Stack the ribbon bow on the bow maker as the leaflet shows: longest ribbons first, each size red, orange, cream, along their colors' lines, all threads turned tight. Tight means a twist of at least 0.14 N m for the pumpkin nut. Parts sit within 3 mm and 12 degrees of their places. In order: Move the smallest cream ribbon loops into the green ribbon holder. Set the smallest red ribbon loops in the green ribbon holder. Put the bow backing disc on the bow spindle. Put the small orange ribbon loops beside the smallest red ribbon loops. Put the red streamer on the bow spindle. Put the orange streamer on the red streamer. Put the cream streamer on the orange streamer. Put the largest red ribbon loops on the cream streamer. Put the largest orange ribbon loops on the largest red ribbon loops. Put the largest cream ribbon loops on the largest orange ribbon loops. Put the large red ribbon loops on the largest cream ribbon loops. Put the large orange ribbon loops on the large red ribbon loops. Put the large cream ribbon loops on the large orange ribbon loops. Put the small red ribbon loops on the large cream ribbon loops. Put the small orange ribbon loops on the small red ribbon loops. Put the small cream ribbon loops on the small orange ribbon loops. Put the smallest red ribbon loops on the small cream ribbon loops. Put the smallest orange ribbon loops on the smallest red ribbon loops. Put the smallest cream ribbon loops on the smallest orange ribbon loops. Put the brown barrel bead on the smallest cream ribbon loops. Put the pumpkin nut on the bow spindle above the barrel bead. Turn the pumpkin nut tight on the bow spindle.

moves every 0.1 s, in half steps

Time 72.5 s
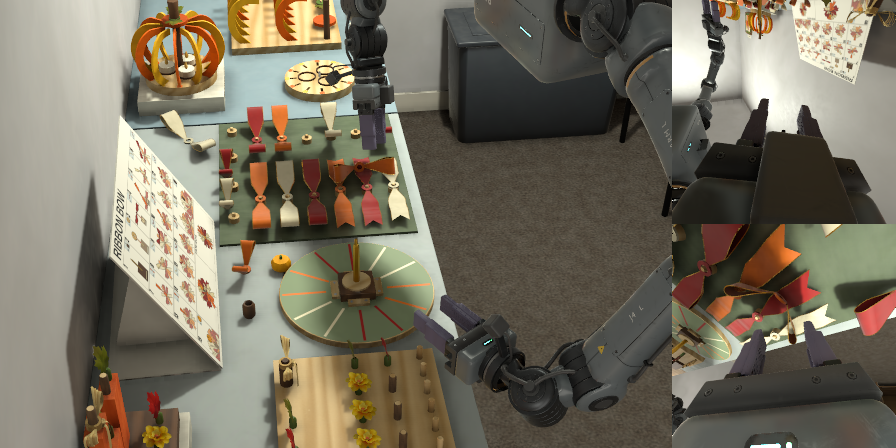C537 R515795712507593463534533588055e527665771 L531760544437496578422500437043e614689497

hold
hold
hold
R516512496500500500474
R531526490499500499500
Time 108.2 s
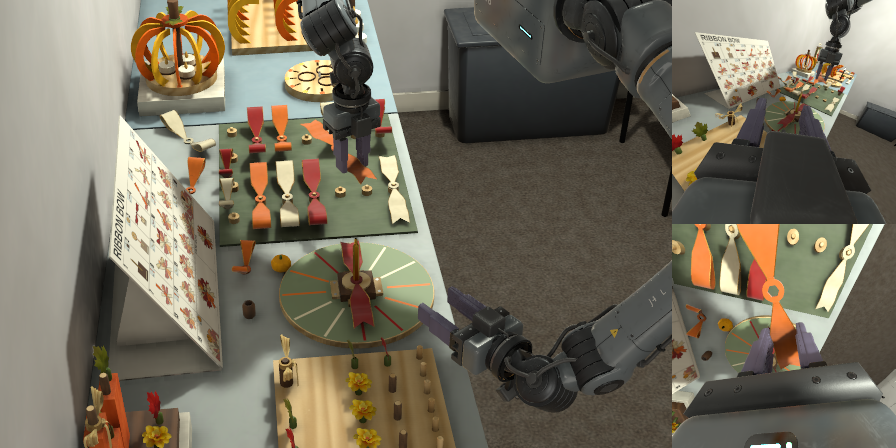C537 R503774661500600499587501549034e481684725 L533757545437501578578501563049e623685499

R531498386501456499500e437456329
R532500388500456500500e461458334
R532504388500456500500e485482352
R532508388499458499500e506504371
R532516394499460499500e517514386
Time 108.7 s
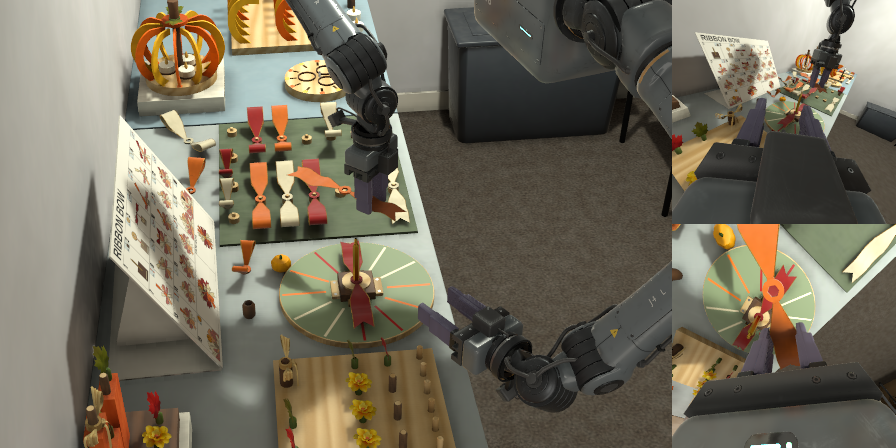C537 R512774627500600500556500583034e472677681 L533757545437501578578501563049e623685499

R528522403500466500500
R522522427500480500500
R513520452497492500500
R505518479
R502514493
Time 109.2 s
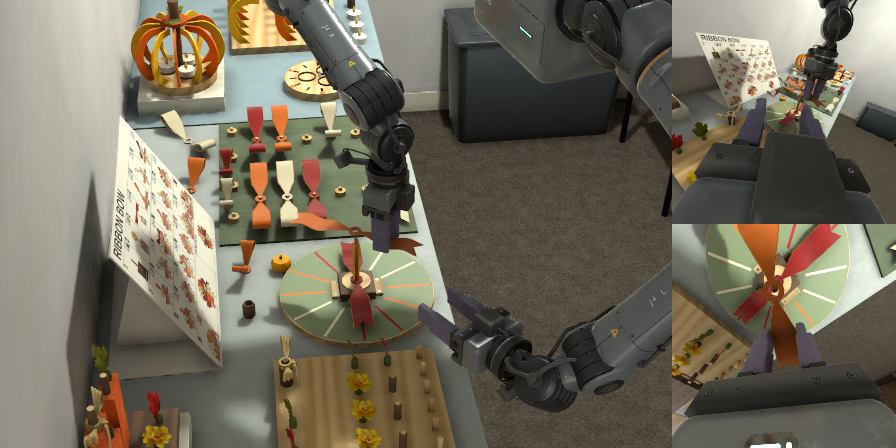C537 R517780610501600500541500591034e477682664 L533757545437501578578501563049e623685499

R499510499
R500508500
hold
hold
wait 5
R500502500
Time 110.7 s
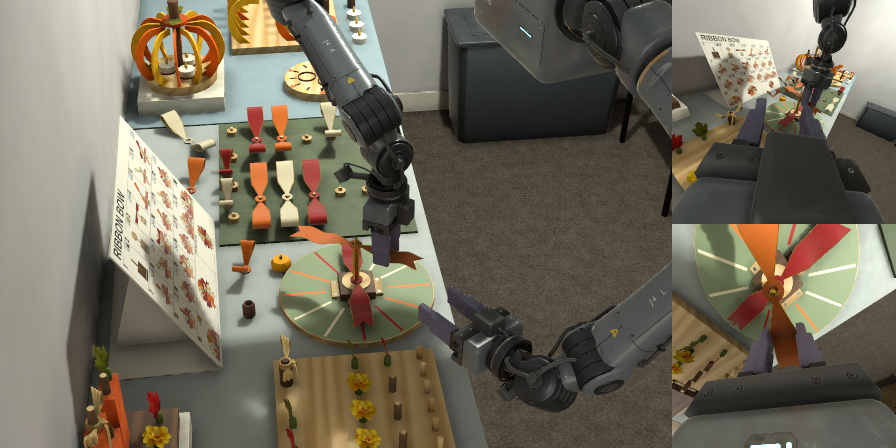C537 R517788610501600500541500591034e479686664 L533757545437501578578501563049e623685499

R501544499
R500554500
R500560500
R500558500e514526492
R500546500
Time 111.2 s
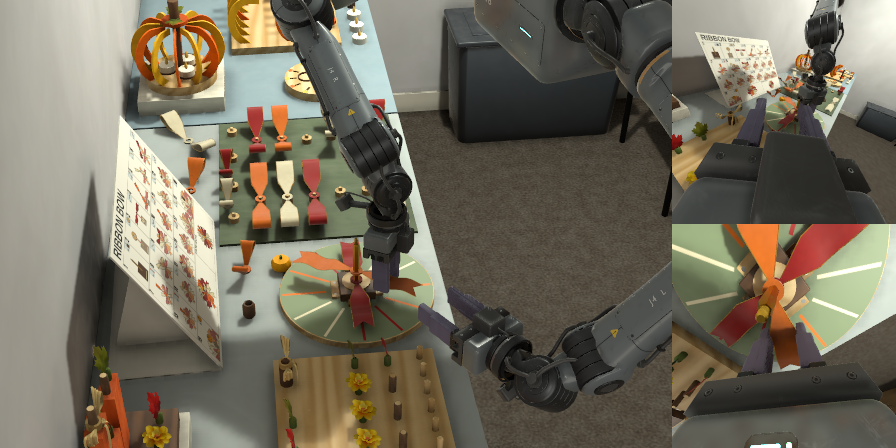C537 R517802610501600500541500591034e482694663 L533757545437501578578501563049e623685499

R500530500
R500516500
hold
hold
R500498500500500500512
hold
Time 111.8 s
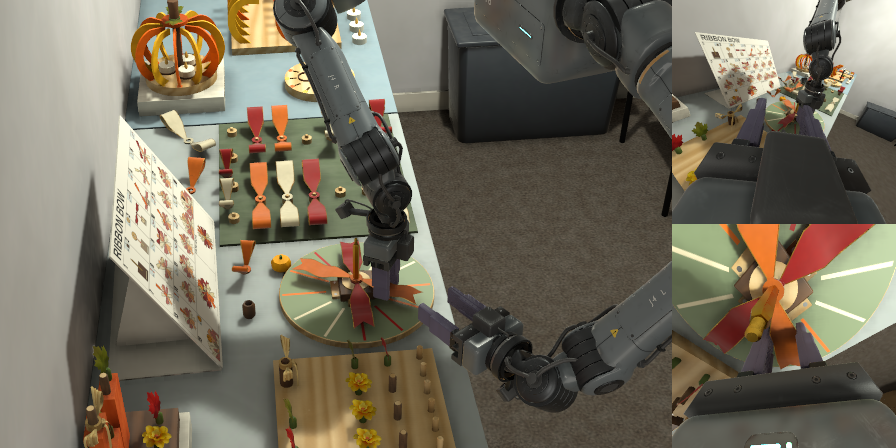C537 R518806610500600500541500591034e484696662 L533757545437501578578501563049e623685499

R499500501
hold
R500500500
hold
R500496500
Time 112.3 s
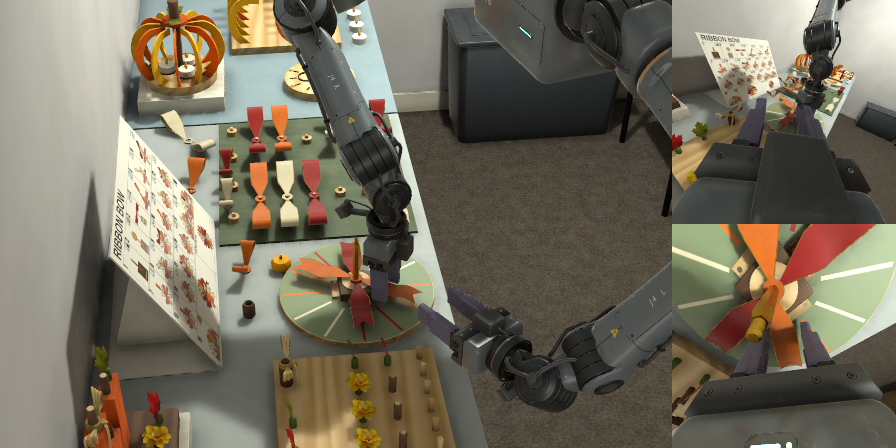C537 R517806610500600500541500591046e483696662 L533757545437501578578501563049e623685499

R500478503
R501460510500498500500
R503458544500486500500
R504468581500472500500
R505484594501456501500
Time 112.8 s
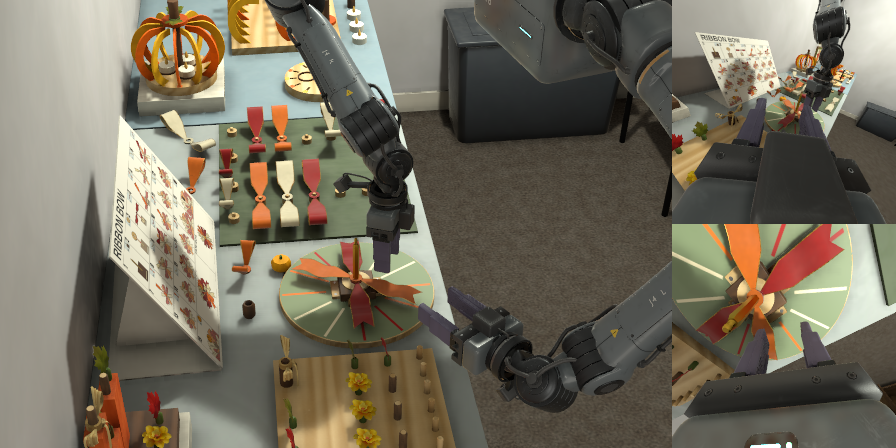C537 R518797622500600500526500596046e478690670 L533757545437501578578501563049e623685499

R507496589503444500500e478472547
R505500585501438499500e484484559
R504502586500436500500e489498576
R505504588500438500500e498514595
R505502585500438500500e509522609
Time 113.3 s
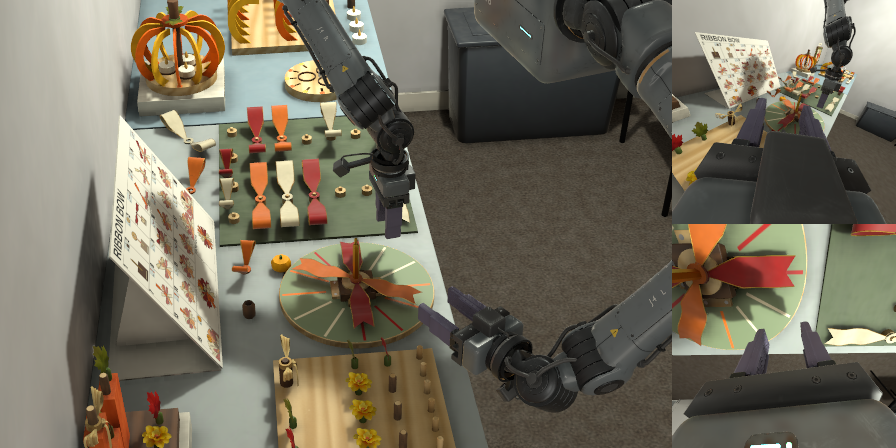C537 R520797646500600500468500595046e475688690 L533757545437501578578501563049e623685499

R505502585500436500500e516518614
R505502585500436500500e521508611
R504504586500436500500e533506617
R504504586500436500500e545504628
R507502587500436500500e551492622
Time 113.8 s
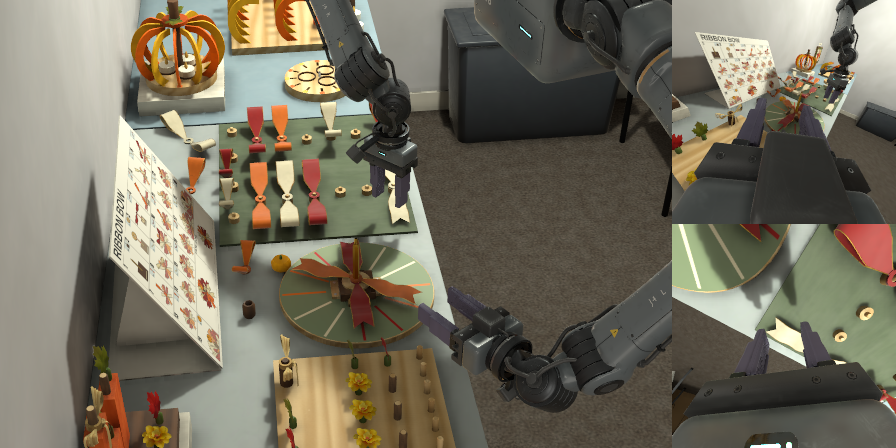C537 R521798671500600500419500559046e483691723 L533757545437501578578501563049e623685499

R505502585499436501500e558480615
R504502586499436501500e567472613
R507502587500436500500e573468604
R504502586500440500500e577462595
R505502585500446500500e575458581
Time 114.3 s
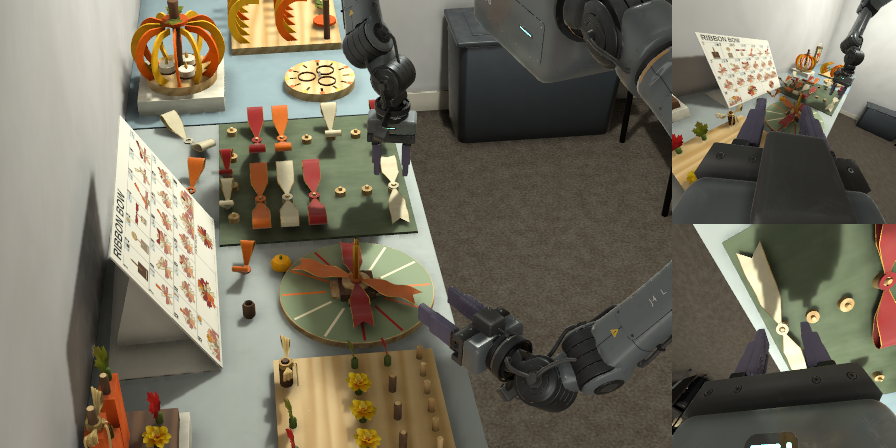C537 R522798692500600500400500509046e501683753 L533757545437501578578501563049e623685499

R504502572500464500500e562462560
R504502551500482500500e547472541
R499500525
hold
hold
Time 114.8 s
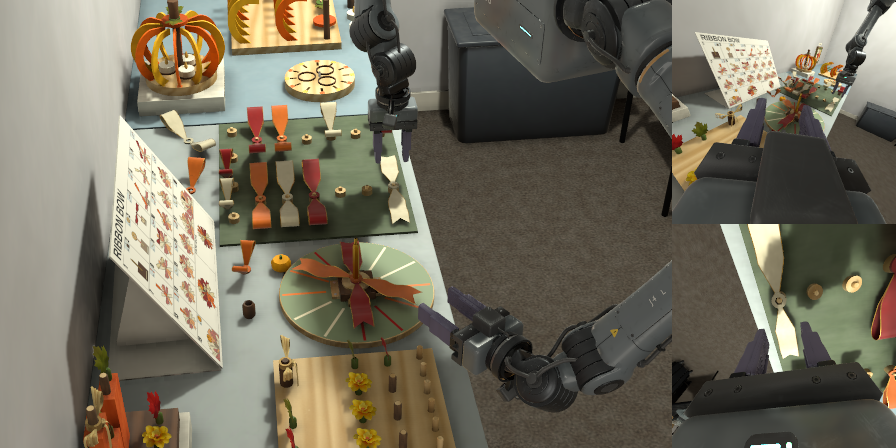C537 R523798704500600500400500491046e512677762 L533757545437501578578501563049e623685499

hold
hold
R499516514
R499532525500498500500
R498540524
R497542517
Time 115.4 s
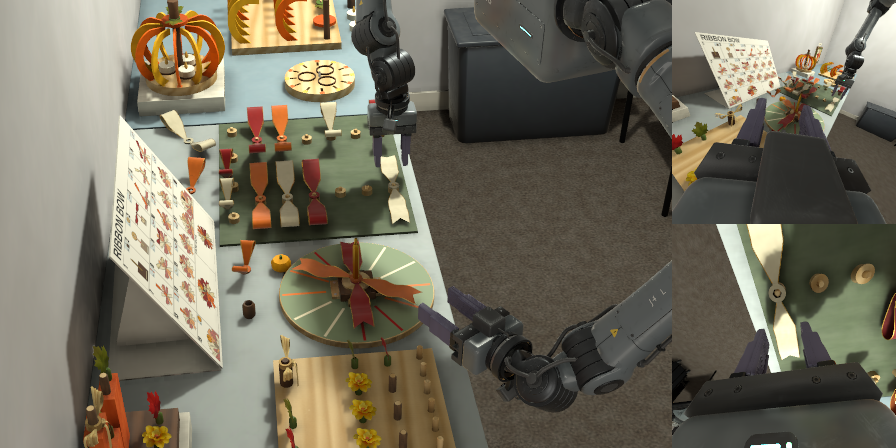C537 R523803708500600500400500491046e512678762 L533757545437501578578501563049e623685499

R498536510
R501528504
R500516500
hold
hold
hold
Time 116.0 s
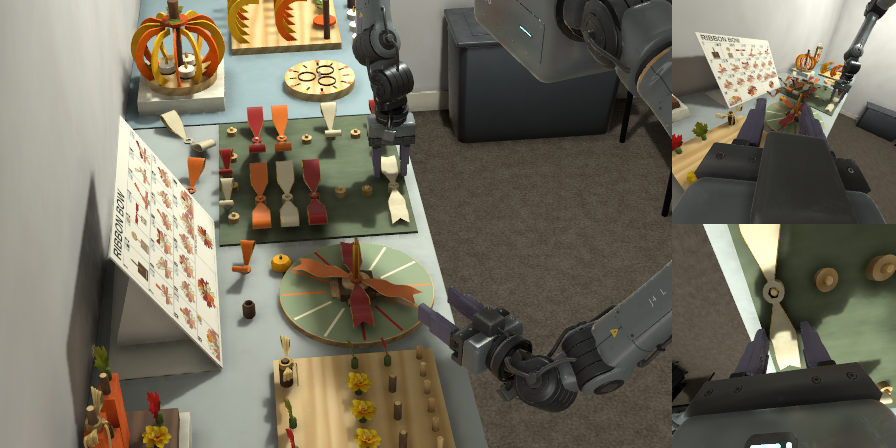C537 R523811710500600500400500491046e510682760 L533757545437501578578501563049e623685499

R500500500
R500500500500500500493
hold
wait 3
R500500500500500500493
hold
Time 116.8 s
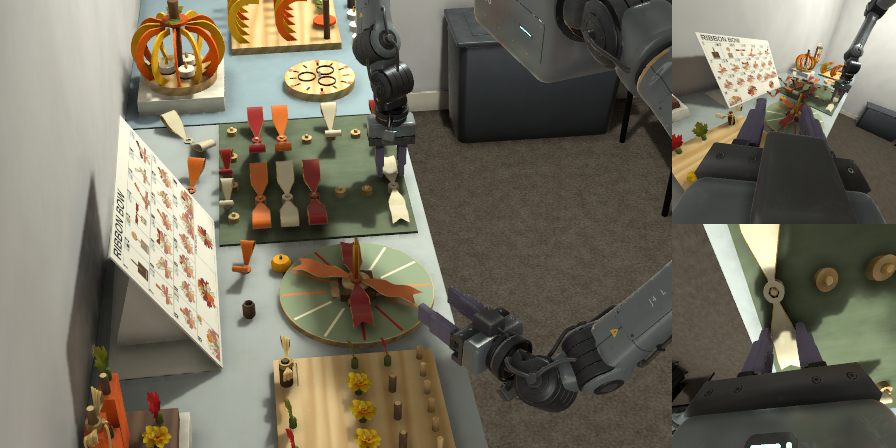C537 R523811710500600500400500491033e510682760 L533757545437501578578501563049e623685499

R500500500500500500493
hold
R500500500500500500493
hold
R500500500500500500493
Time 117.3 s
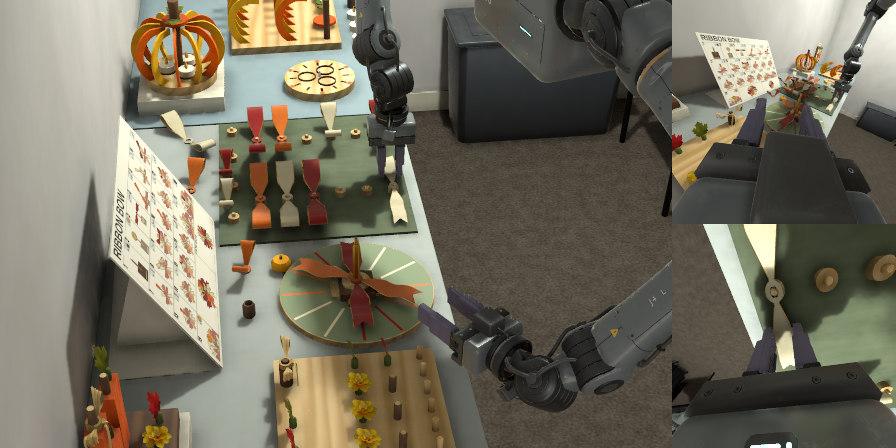C537 R523811710500600500400500491027e510682760 L533757545437501578578501563049e623685499

hold
hold
R500500500500500500493
hold
R500500500500500500493
hold
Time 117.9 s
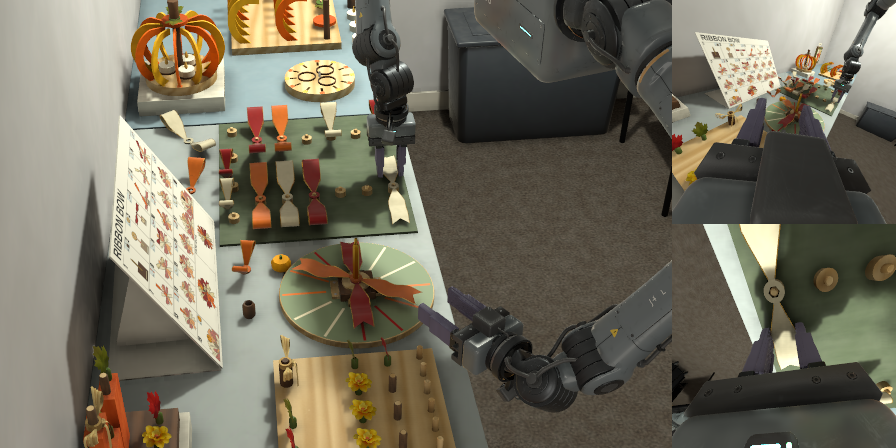C537 R523811710500600500400500491033e510682760 L533757545437501578578501563049e623685499

hold
hold
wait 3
R500476500
R497448494500502500500
R484428474500506500500
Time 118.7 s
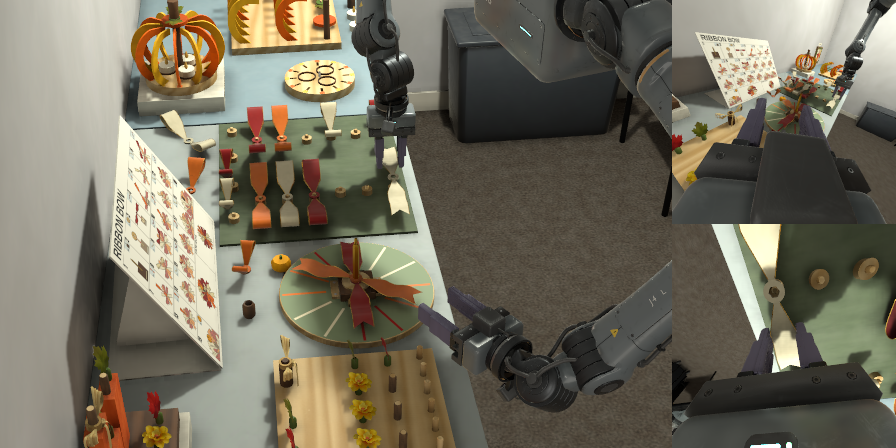C537 R522803708500600500400500492034e512678762 L533757545437501578578501563049e623685499

R464420452500512500500
R429434454500524500500
R399454462501532499500
R390466458501536499500e449504466
R402470441500538500500e438506454
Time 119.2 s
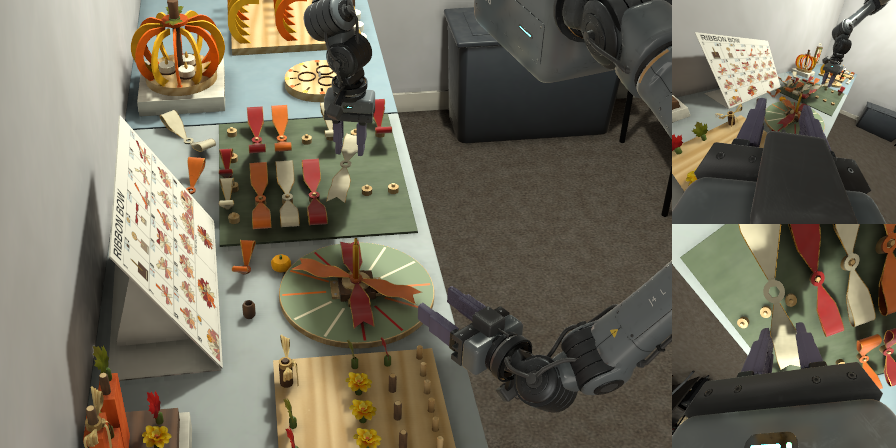C537 R499788696500600500402500519034e506675758 L533757545437501578578501563049e623685499

R454472415500538500500
R508476394500536500500
R548480390500536500500
R565484396500538500500
R569486395500538500500e439544379
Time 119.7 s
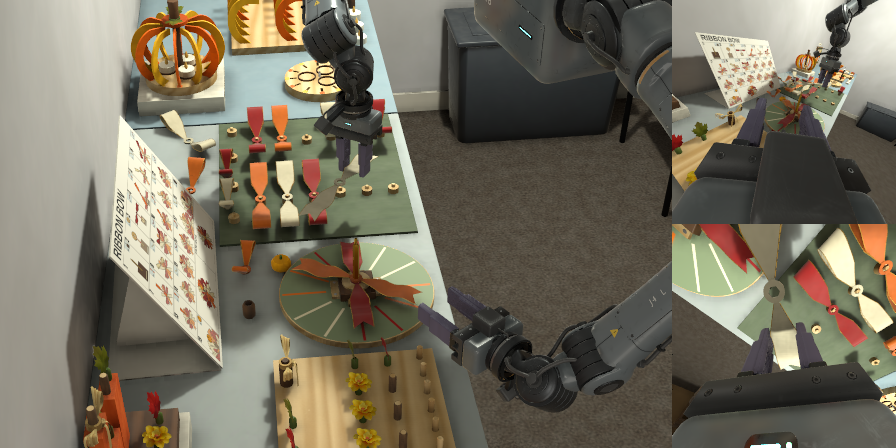C537 R504782670500600500413500549034e488684737 L533757545437501578578501563049e623686499

R568488391500538500500e433526349
R552490386500538500500e434496326
R535492382500538500500e451482324
R518494382501534499500e473474336
R508498386500530497500e492480368
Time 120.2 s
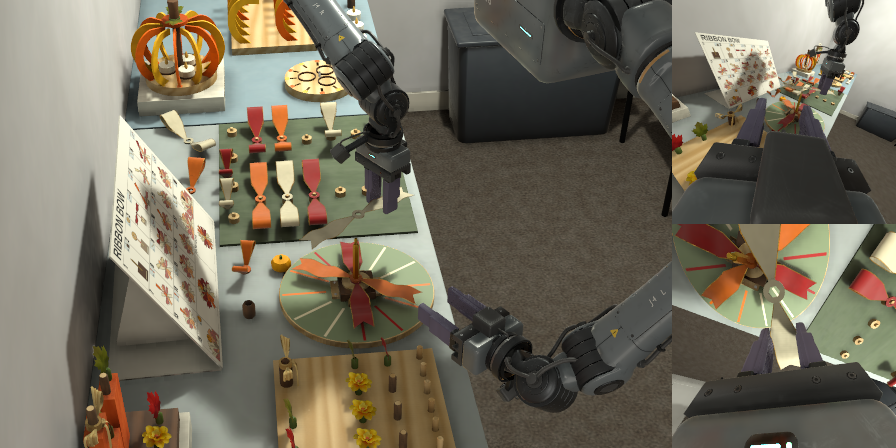C537 R516780635500600500437499577034e473684691 L533757545437501578578501563049e623686499

R500498409499520499500
R498498439
R498506472
R499512490499500501500
R500510500
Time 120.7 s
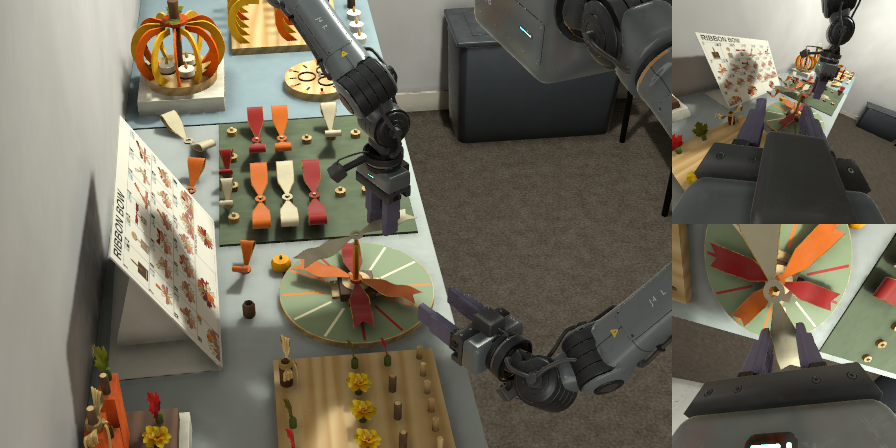C537 R516781624500600500442500581034e475684677 L533757545437501578578501563049e623685499

R499508501
hold
hold
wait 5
R501504499
R501508499
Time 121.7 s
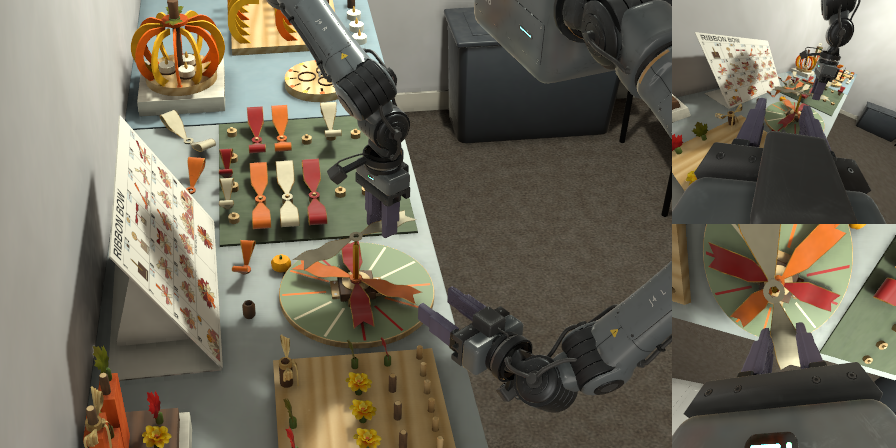C537 R516782624500600500441500581034e475685678 L533757545437501578578501563049e623685499

R500518500
R500526500
R500530500
R500534500
R501544499499500501500
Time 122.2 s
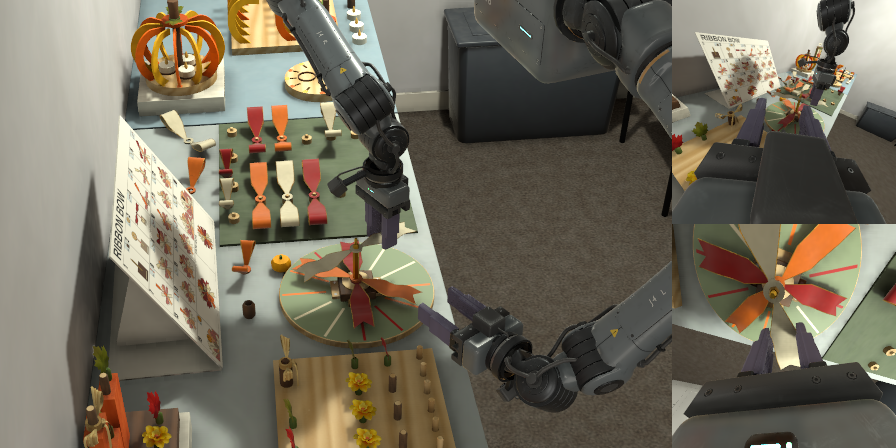C537 R516788624500600500441500581034e476689678 L533757545437501578578501563049e623685499

R501552499499502501500
R500554500499502501500
R500552500497500503500
R500542500
R500528500499502501500
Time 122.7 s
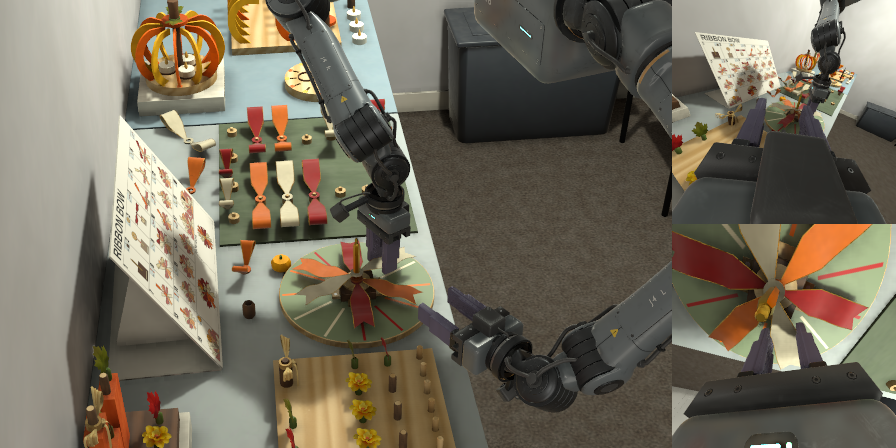C537 R516804624498600498442500581034e480697678 L533757545437501578578501563049e623685499

R499514499
R500504500
hold
hold
R500500500500500500512
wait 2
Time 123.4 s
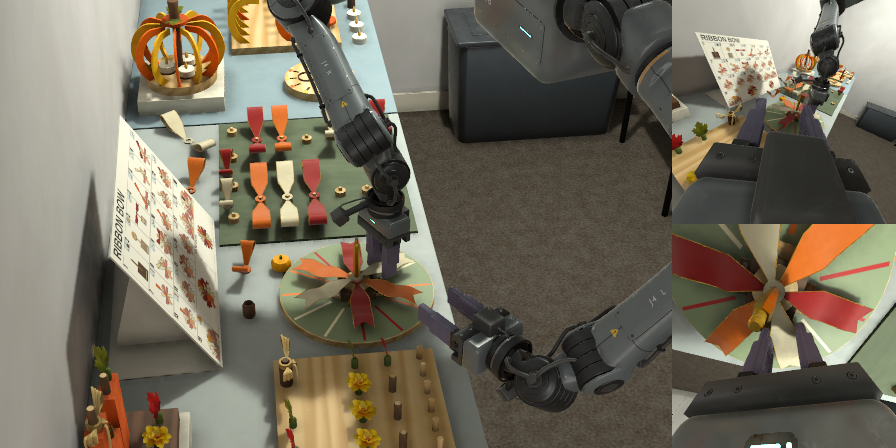C537 R516805624497600498443500582034e480698678 L533757545437501578578501563049e623685499

hold
hold
hold
R500488500
R500468503e490478495
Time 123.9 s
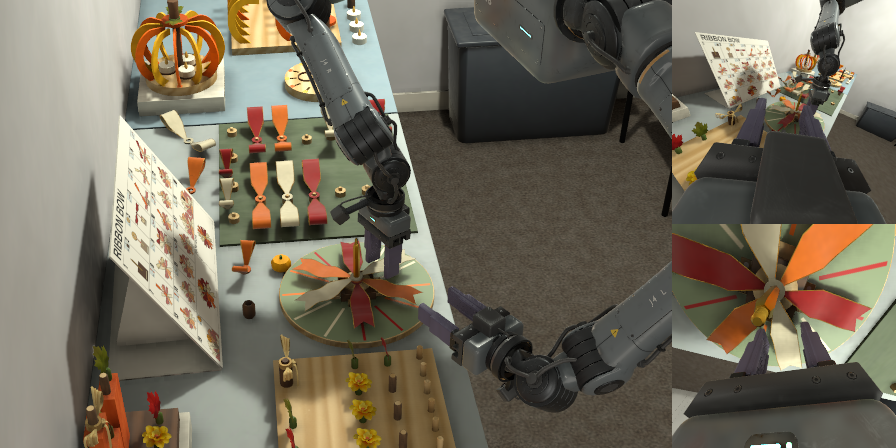C537 R516803624497600498443500582046e480698678 L533757545437501578578501563049e623685499

R489458524501494499500e482466516
R473462556501486499500e475460556
R460474586500474500500
R454488600501460499500
R454498603501452499500
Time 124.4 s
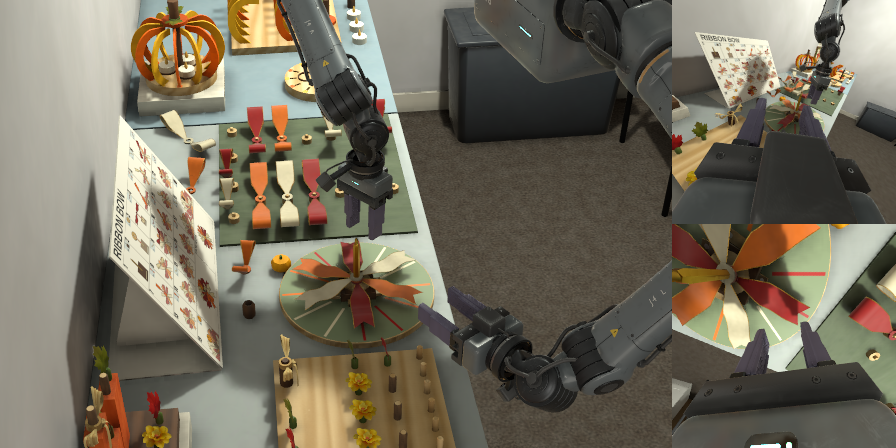C537 R507796644498600499424500565046e474687695 L533757545437501578578501563049e623685499

R451502603501450499500e507472619
R452502604501448499500e525486630
R452500604501448499500e534482624
R451500606501448499500e544480618
R451502606500448500500e549478602
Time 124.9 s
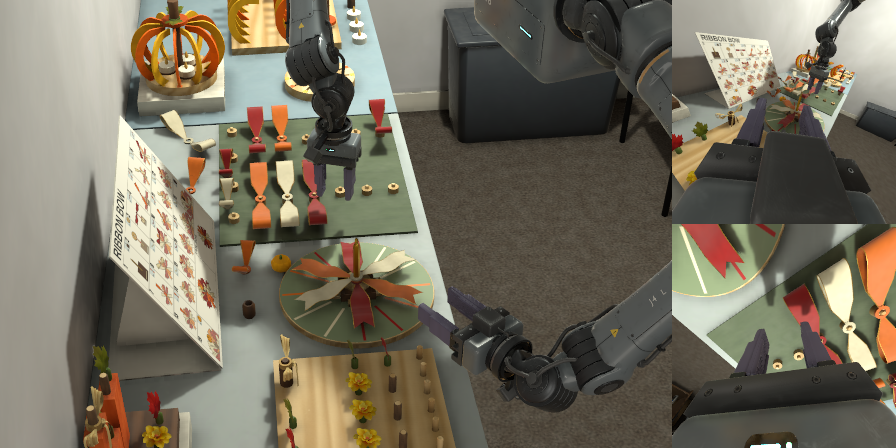C537 R493796673500600499402500522046e481680729 L533757545437501578578501563049e623685499

R454502603501450501500e550478592
R454500597501452501500e548478575
R462502585501464499500
R471502560500482500500
R483502535500492500500
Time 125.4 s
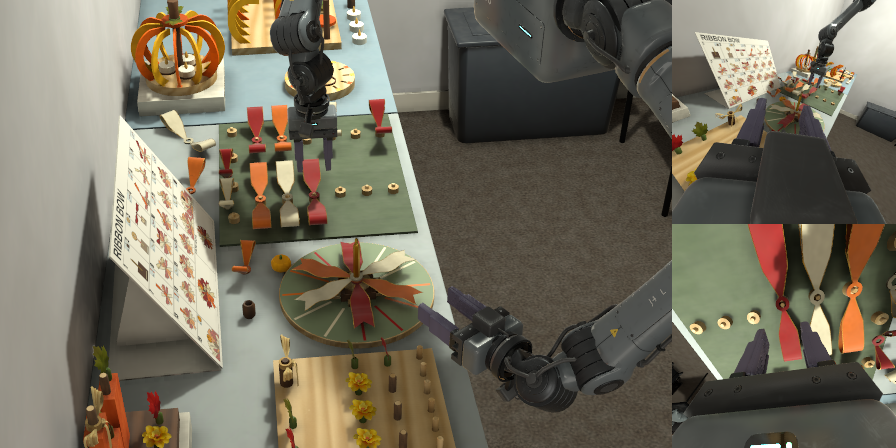C537 R483797695500600500400500490046e493674747 L533757545437501578578501563049e623685499

hold
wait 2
R500500500
hold
hold
R498514513501500501500
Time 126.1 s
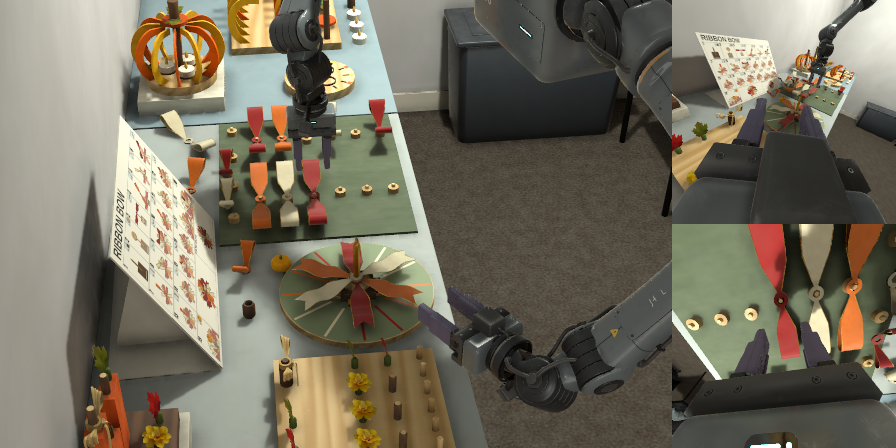C537 R483797696500600500401500490046e494674748 L533757545437501578578501563049e623685499

R496530525e512520508
R498542527
R496544520500502500500
R497538508
R498530504
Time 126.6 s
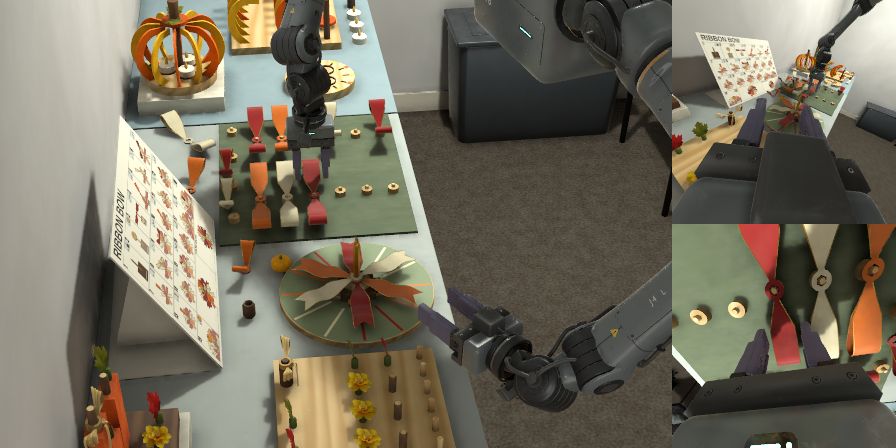C537 R482806701500600501400500490046e495679747 L533757545437501578578501563049e623685499

R501516501
hold
R500500500
hold
R499500499500500500484
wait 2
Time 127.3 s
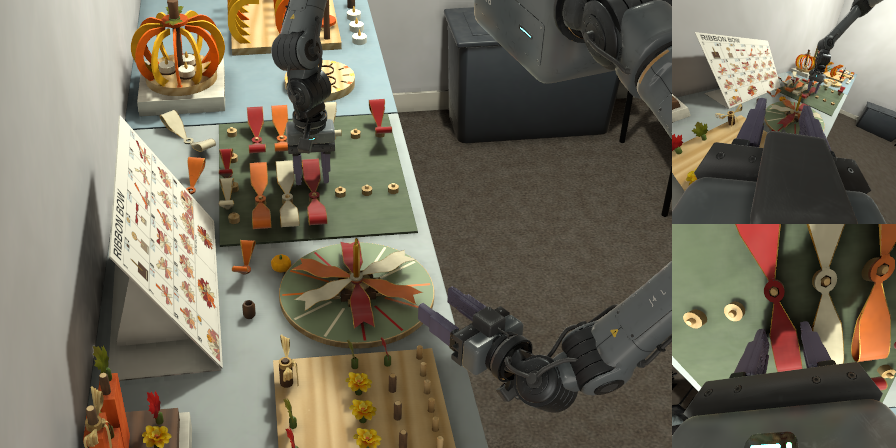C537 R482809701500600501400500490041e494681747 L533757545437501578578501563049e623685499

hold
hold
hold
R500496500
R500476500
R500450497
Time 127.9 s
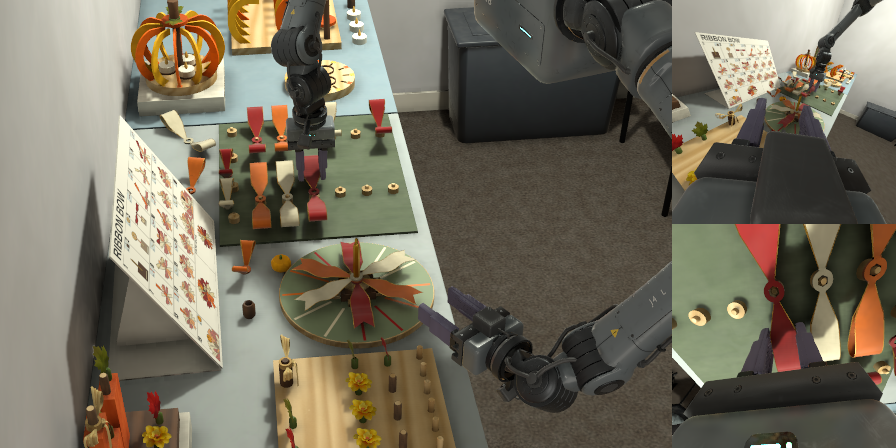C537 R482805701500600501400500490034e495679748 L533757545437501578578501563049e623685499

R503424483500494500500
R507406461500488500500
R512410434501484499500
R517424413501478499500
R519450395501476499500e439496431
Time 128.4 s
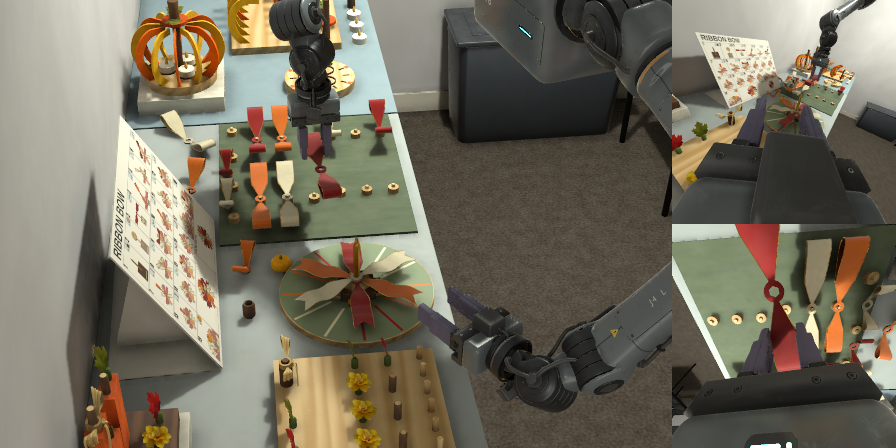C537 R484784688499600500402500478034e493672748 L533757545437501578578501563049e623686499

R523472383500476500500e428506403
R523482378500474500500
R524484379500474500500
R523488378499476499500
R524492379499476499500
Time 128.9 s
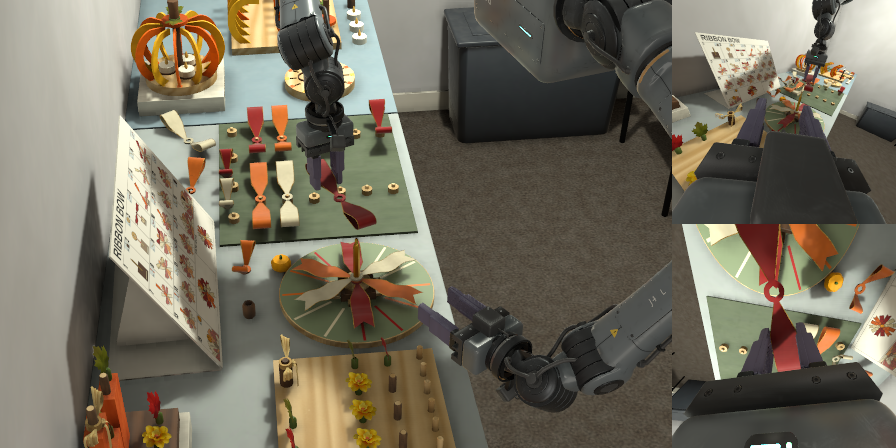C537 R491778651500600500412500453034e476675718 L533757545437501578578501563049e623686499

R523494383500478500500
R521496390500480500500e485508378
R517498413500486500500e492502406
R512500442
R505506473
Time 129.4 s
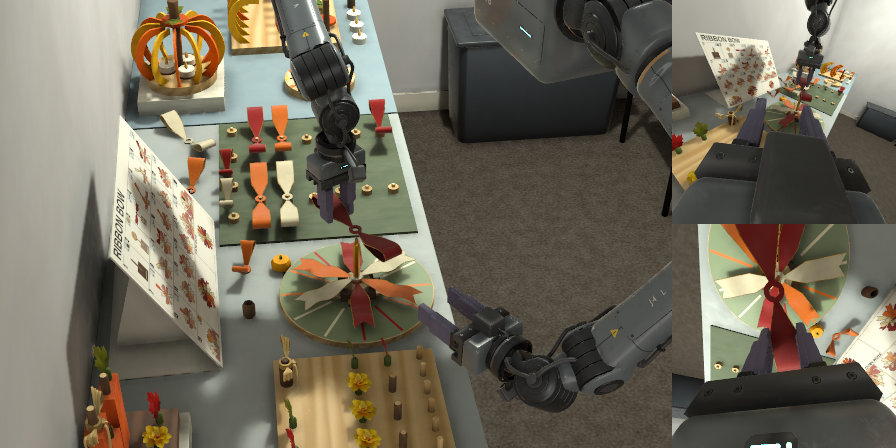C537 R496778628500600501418500442034e472678690 L533757545437501578578501563049e623685499

R500512492
R500512500
R499508501
hold
hold
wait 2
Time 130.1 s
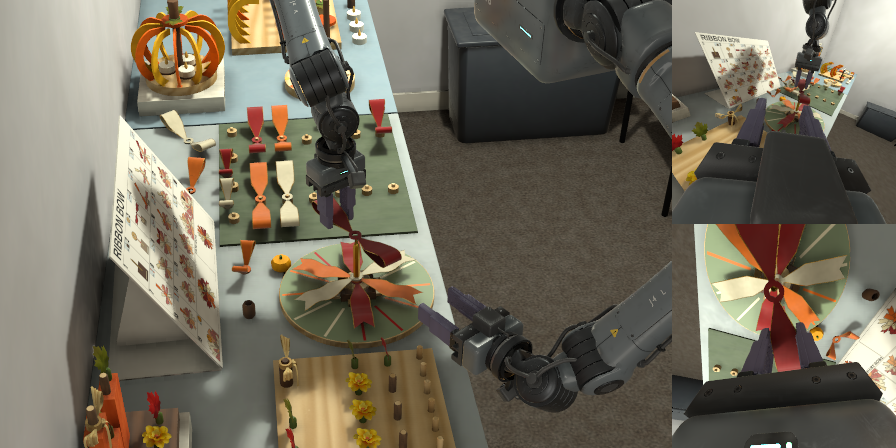C537 R496780627500600501418500442034e472679689 L533757545437501578578501563049e623685499

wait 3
R503502500
R504506499
R503516500
R500524500
R500528500
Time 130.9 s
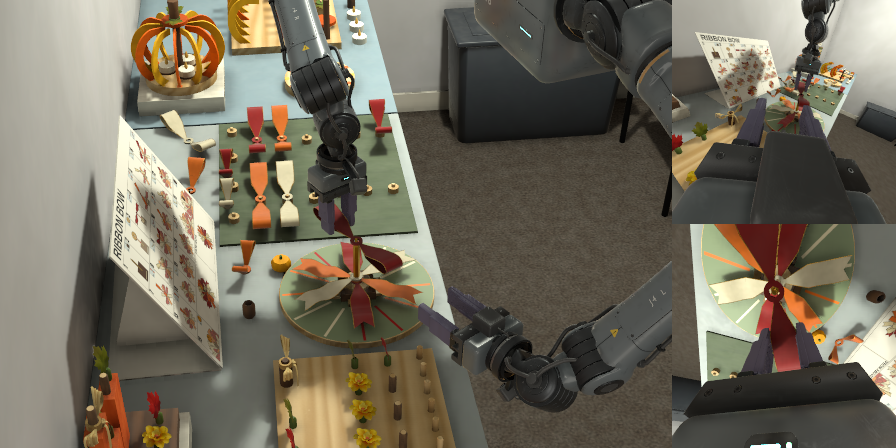C537 R496783627500600501418500442034e473681688 L533757545437501578578501563049e623685499

R500532500
R500540500
R500550500
R500556500
R500554500497498500500
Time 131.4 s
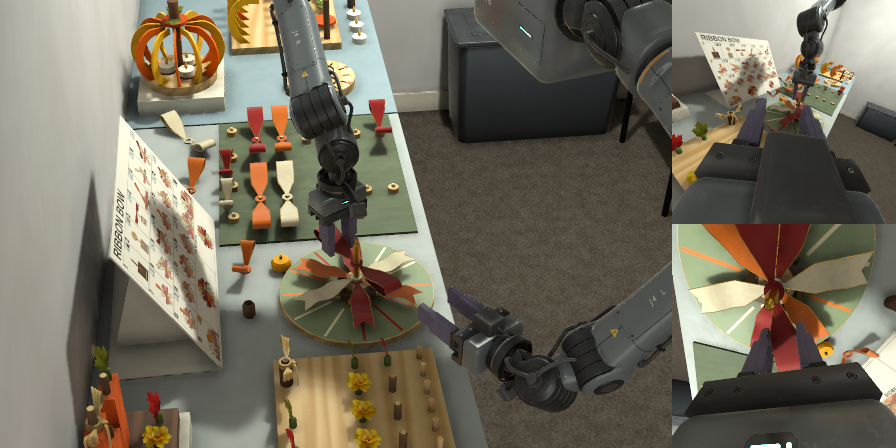C537 R496797627500600501418500442034e475688686 L533757545437501578578501563049e623685499

R500542500
R501528501
R500514500
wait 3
R500500500500500500512
hold
hold
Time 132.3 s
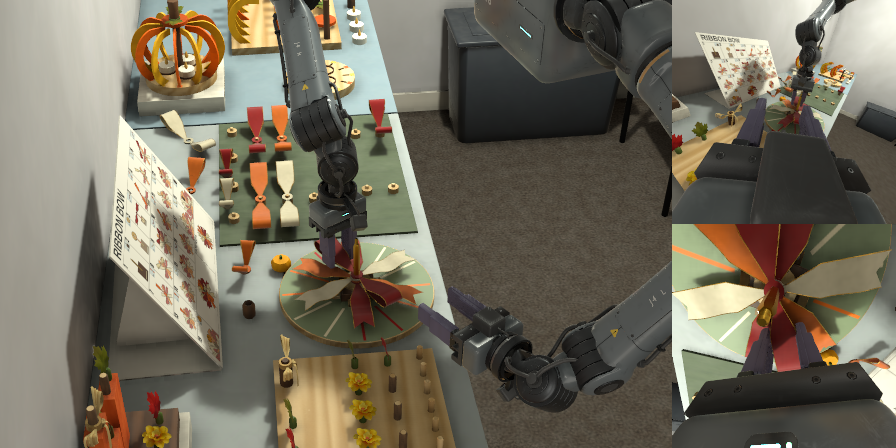C537 R496802627500600499419499442034e476692686 L533757545437501578578501563049e623685499

hold
hold
hold
R500488500
R500468500
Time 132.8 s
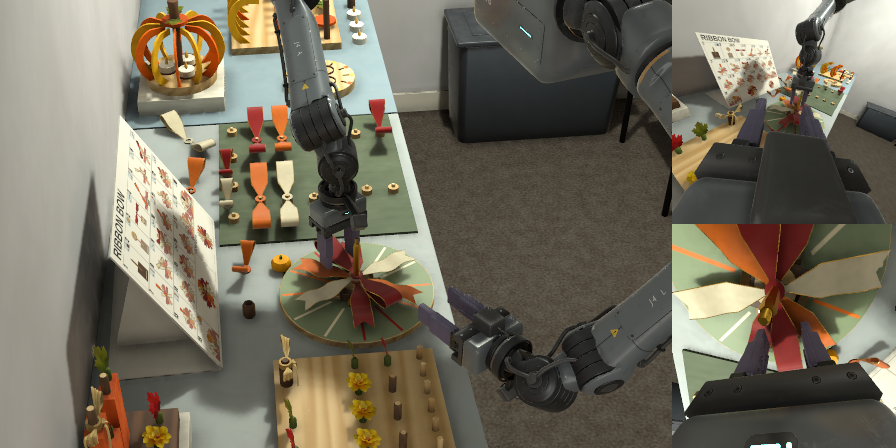C537 R496802627500600500419500442046e476692687 L533757545437501578578501563049e623685499

R487458521500504500500
R467462553500506500500
R452474580501512499500
R443488591501520499500
R440496597500524500500
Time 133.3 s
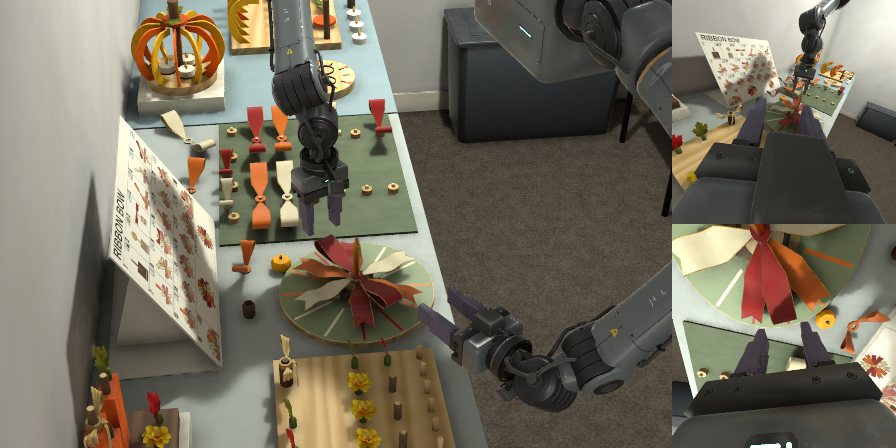C537 R486793643500600500413500450046e474684704 L533757545437501578578501563049e623685499

R440498597500524500500
R440500597500524500500
R440502597500526500500
R440502597501526501500e524480567
R439504595501524501500e523480557
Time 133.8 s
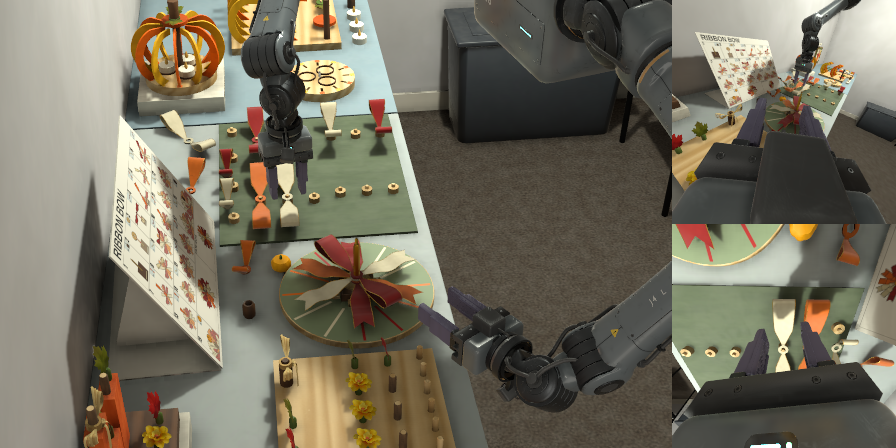C537 R471793667500600500404500470046e480678728 L533757545437501578578501563049e623685499

R440508594500524500500e525482553
R444514590500522500500
R455516575500516500500
R468514554500508500500
R479510530
